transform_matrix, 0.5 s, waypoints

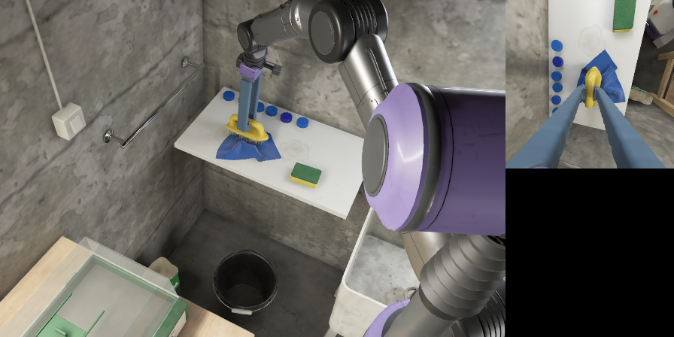R 970 75 1001, 20 -6 -98, -69 70 -18, 25. Camera -162 525 2115, 61 -27 -75, -32 -94 7
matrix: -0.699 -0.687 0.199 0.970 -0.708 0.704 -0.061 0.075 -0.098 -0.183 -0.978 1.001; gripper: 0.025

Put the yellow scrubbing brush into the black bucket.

matrix: -0.723 -0.661 0.200 0.942 -0.683 0.727 -0.067 0.090 -0.101 -0.185 -0.978 1.077; gripper: 0.015
